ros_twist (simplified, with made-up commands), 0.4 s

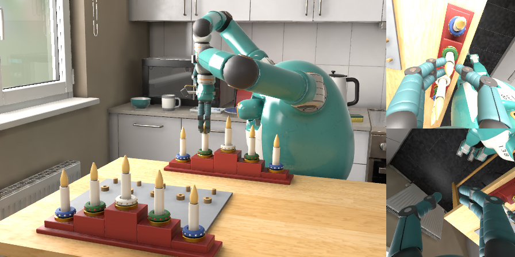R 299 -173 249, -1 -1 -100, -42 91 0, 34, tips 0 -26 146, 12 24 146, -12 25 147. L 336 121 155, 1 0 -100, -27 -96 0, 16, tips 0 17 145, 12 -16 146, -12 -16 146. Base. Camera 611 1651 467, -15 -97 -20, -99 15 1

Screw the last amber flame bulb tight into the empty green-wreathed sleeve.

right_twist: {linear: {x: 0.000, y: 0.000, z: 0.000}, angular: {x: 0.00, y: 0.00, z: 0.00}}
right_gripper: {position: 0.034}
right_thumb: {thumb_x: 0.000, thumb_y: 0.000, thumb_z: 0.000}
right_index: {index_x: 0.000, index_y: 0.000, index_z: 0.000}
right_middle: {middle_x: 0.000, middle_y: 0.000, middle_z: 0.000}
left_twist: {linear: {x: 0.007, y: 0.003, z: 0.002}, angular: {x: -0.01, y: -0.01, z: 2.15}}
left_gripper: {position: 0.018}
left_thumb: {thumb_x: 0.000, thumb_y: 0.003, thumb_z: 0.000}
left_index: {index_x: 0.000, index_y: -0.003, index_z: 0.000}
left_middle: {middle_x: 0.000, middle_y: 0.000, middle_z: 0.000}
cmd_vel: {linear: {x: 0.000, y: 0.000}, angular: {z: 0.000}}
